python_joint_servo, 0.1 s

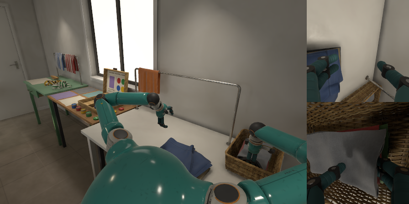R joints 122 71 -90 99 82 -68 -122, 637 -216 82, 41 0 -91, -91 0 -41, 50, tips 0 -34 145, 12 33 146, -12 33 146. L joints 116 99 -63 134 78 -77 -113, 510 267 202, 64 0 -77, 77 -1 64, 79, tips 0 49 146, 12 -48 147, -12 -48 146. Torso joints 359. Base. Camera -280 -286 695, 71 61 -36, 65 -76 0
right.servo_j([2.136, 1.241, -1.568, 1.722, 1.426, -1.178, -2.127])
right.gripper.move(0.050)
right.move_thumb(0.000, -0.034, 0.145)
right.move_index(0.012, 0.033, 0.146)
right.move_middle(-0.012, 0.033, 0.146)
left.servo_j([2.019, 1.729, -1.103, 2.343, 1.366, -1.350, -1.976])
left.gripper.move(0.079)
left.move_thumb(0.000, 0.049, 0.146)
left.move_index(0.012, -0.048, 0.147)
left.move_middle(-0.012, -0.048, 0.146)
torso.move(0.359)
base.move(0.000, 0.000, 0.000)

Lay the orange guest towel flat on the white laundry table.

right.servo_j([2.138, 1.234, -1.564, 1.702, 1.465, -1.202, -2.153])
left.gripper.move(0.080)
